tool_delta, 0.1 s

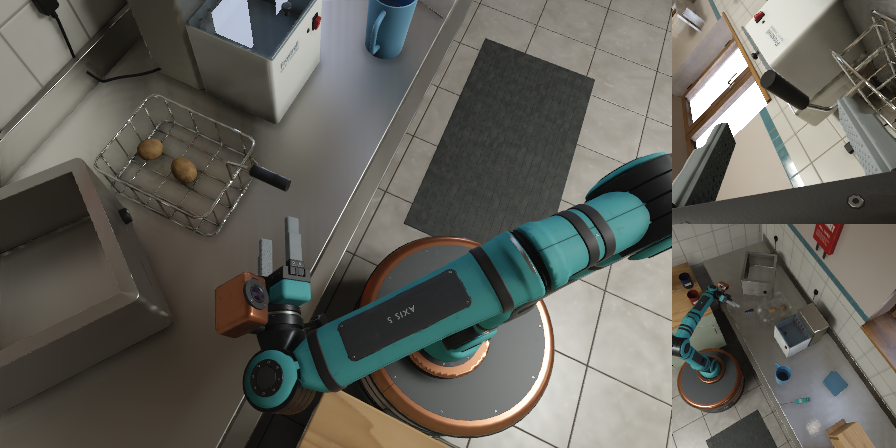R -54 676 270, -7 5 100, -51 86 -8, 80. Camera 1744, 5 92 40, 100 -6 0

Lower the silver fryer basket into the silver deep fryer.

R499500502
